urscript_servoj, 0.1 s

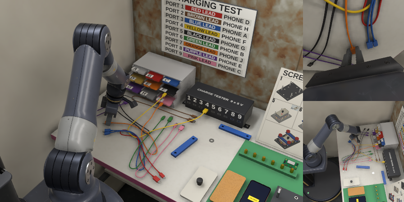R joints -22 54 84 21 47 -114, 472 231 13, -14 22 -96, -85 -52 1, 15. Torso joints 505. Base. Camera -325 -537 980, 65 44 -62, 55 -83 -2
servoj([-0.3866, 0.9354, 1.4731, 0.3652, 0.8156, -1.9963])
rq_move(221)
set_torso([0.505])
set_base([0.000, 0.000, 0.0000])

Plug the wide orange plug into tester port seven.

servoj([-0.3795, 0.9171, 1.4757, 0.3577, 0.8351, -1.9932])
rq_move(255)
set_base([0.000, 0.000, -0.0001])
